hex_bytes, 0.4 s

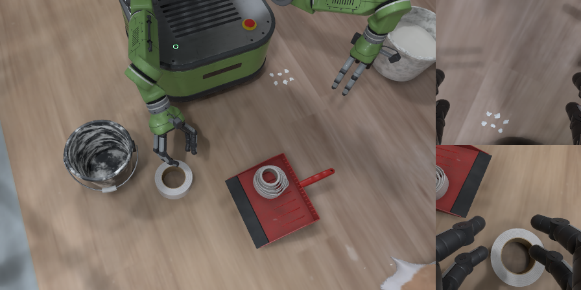R -42 908 372, 37 74 -56, -77 -10 -63, 46, tips 18 -31 147, 18 31 147, -18 31 147, -18 -31 147. L 477 858 634, 1 99 -14, -66 -10 -75, 126, tips 18 74 147, 18 -74 147, -18 -74 147, -18 74 147. Camera 1101, 6 91 41, 100 -7 0

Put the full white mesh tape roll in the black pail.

6F475295091C8D2847A24800800800800800800800800800800800800800800800800800800000800800800800800800800800800800800800
